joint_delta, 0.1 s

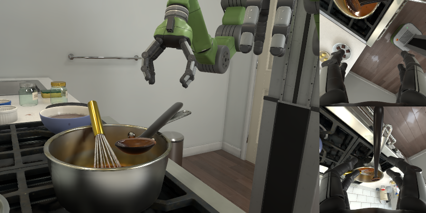R joints -24 13 38 84 126 150 13, 549 47 199, 28 26 -92, -69 73 0, 69, tips 18 -43 147, 18 43 147, -18 43 147, -18 -43 147. L joints 15 17 94 10 106 165 124, 551 320 284, 4 -1 -100, -83 -55 -3, 126, tips 18 74 147, 18 -74 147, -18 -74 147, -18 74 147. Torso joints 813. Camera 896 589 278, -51 -83 -23, -86 51 5

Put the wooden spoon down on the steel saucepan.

R539449483607574456521501t500500500i500500500m500500500r500500500 L500499500501500500500500
